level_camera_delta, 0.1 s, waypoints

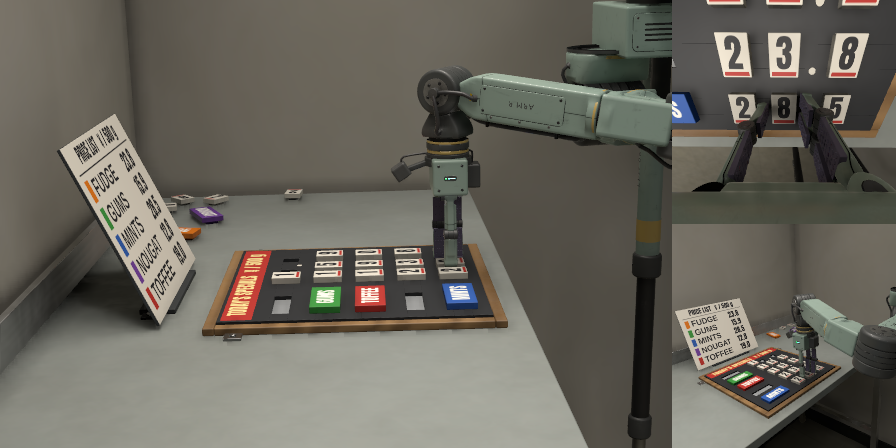R 157 445 1655, 0 100 0, 2 0 100, 39. Base. Camera 485, -1 23 97, 100 4 0

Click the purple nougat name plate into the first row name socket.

R497486504499500500500 B500500500
